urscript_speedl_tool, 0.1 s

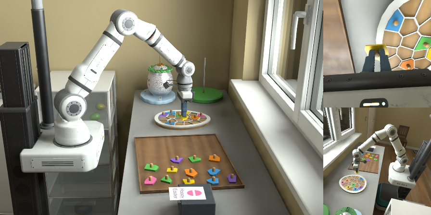R 109 724 1845, -1 100 -1, -18 1 98, 11. Camera 809, 0 35 94, 100 0 0

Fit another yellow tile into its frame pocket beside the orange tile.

speedl(in_tool([-0.051, 0.197, 0.023, 0.03, -0.06, 0.96]), a=5)
rq_move(255)
